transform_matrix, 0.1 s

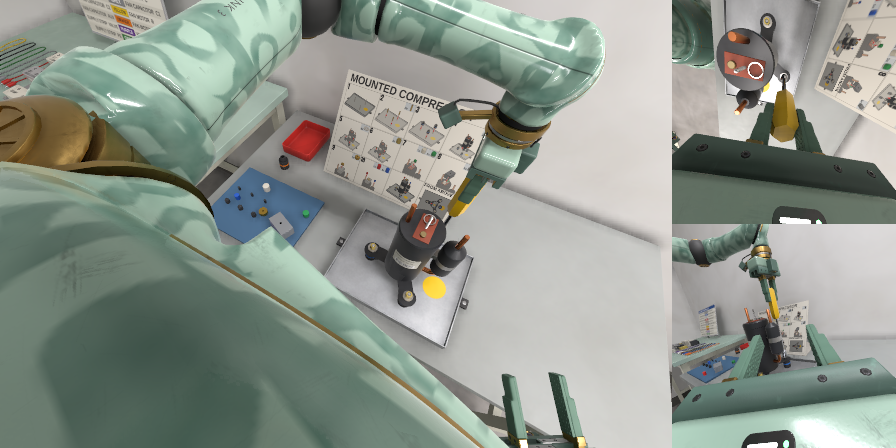R 293 -162 215, 68 69 25, 71 -70 1, 60. L 467 81 298, 0 1 -100, 97 24 0, 28. Base. Head 44 59. Camera 94 47 665, 37 36 -86, 69 -72 0
right matrix: -0.181 0.713 0.677 0.293 -0.176 -0.701 0.691 -0.162 0.968 0.006 0.252 0.215; gripper: 0.060
left matrix: -0.244 0.970 0.003 0.467 0.970 0.244 0.007 0.081 0.006 0.004 -1.000 0.298; gripper: 0.028
base: 0.000 0.000 0.000
head: 0.768 1.030

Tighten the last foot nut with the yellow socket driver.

right matrix: -0.182 0.713 0.677 0.293 -0.176 -0.701 0.691 -0.162 0.968 0.006 0.253 0.215
left matrix: 0.257 0.966 0.005 0.467 0.966 -0.257 0.004 0.080 0.006 0.004 -1.000 0.297; gripper: 0.026
head: 0.766 1.029
